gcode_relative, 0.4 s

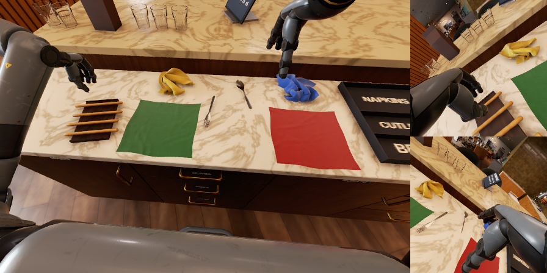R 504 -136 317, 0 0 -100, 100 0 0, 96, tips 17 -13 122, 29 106 123, 6 107 125, -18 107 121. L 554 446 165, 0 0 -100, -99 -11 0, 29, tips 17 -24 123, 26 -69 124, 6 -69 124, -15 -71 121. Base. Head 5 56. Camera 121 6 529, 56 5 -83, 8 -100 0

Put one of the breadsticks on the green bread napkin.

T2 G91 G1 X14.0 Y25.4 Z-24.0 A0.1 B-0.3 C1.8 S30.3
T2 M100 (thumb) 0.0 0.8 -0.4
T2 M100 (index) -0.1 -0.8 -0.5
T2 M100 (middle) 0.0 -0.8 -0.5
